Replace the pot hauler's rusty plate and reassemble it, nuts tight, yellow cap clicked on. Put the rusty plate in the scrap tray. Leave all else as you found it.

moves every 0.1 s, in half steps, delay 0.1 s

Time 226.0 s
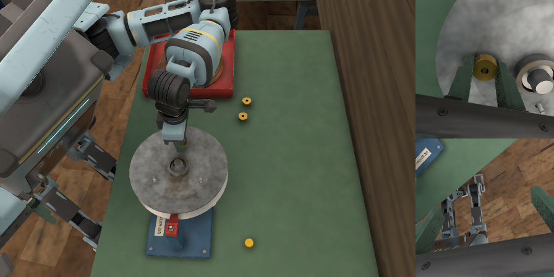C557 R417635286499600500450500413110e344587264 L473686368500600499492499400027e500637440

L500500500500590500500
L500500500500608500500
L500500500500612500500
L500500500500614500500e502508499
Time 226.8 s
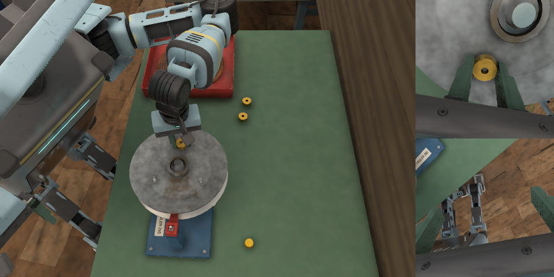C557 R418635286499600500451500413110e344587264 L473686368499600500400499502027e501642439

L500500500498612499500
L500500500498614499500
L500500500498614499500
L500498500498614499500e500506500
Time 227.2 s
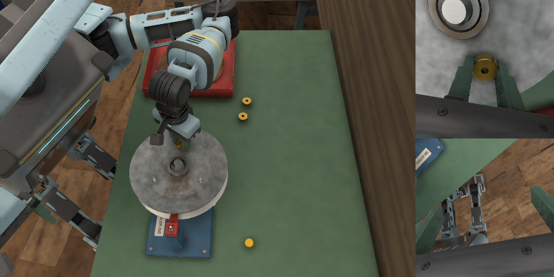C557 R418635286499600500450500413110e344587264 L473686368499600500444500583027e501644438

L500498500498612499500
L500498500498612501500
L500498500498614501500
L500498500498614501500e501508502
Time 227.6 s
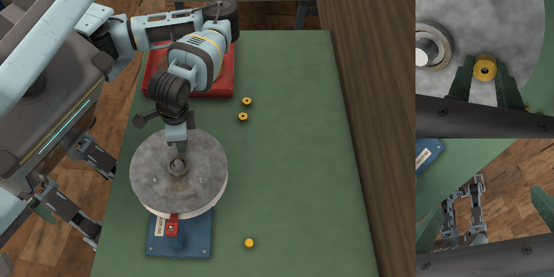C557 R418635286499600500451500413110e344587264 L473686368500600500514500599027e501647437

L500498500498614501500
L500498500498616501500
L500498500498610501500e500510500
L498498501500572500500
